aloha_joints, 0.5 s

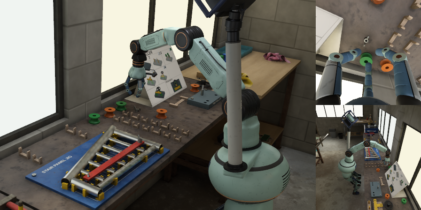R joints 17 41 66 4 63 -100, 587 -179 929, 3 0 -100, 14 99 0, 40, tips 0 -28 147, 24 14 147, -24 14 147. Torso joints 239. Base. Camera -490 1555 1707, 44 -81 -38, -86 -50 7
[0.295, 0.712, 1.147, 0.061, 1.098, -1.751, 0.28, 0.000, -0.028, 0.147, 0.024, 0.014, 0.147, -0.024, 0.014, 0.147, 0.239, 0.000, 0.000, 0.000]

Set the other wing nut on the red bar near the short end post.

[0.303, 0.782, 1.131, 0.057, 1.076, -1.861, 0.29, 0.000, -0.028, 0.147, 0.024, 0.014, 0.147, -0.024, 0.014, 0.147, 0.239, 0.000, 0.000, 0.000]
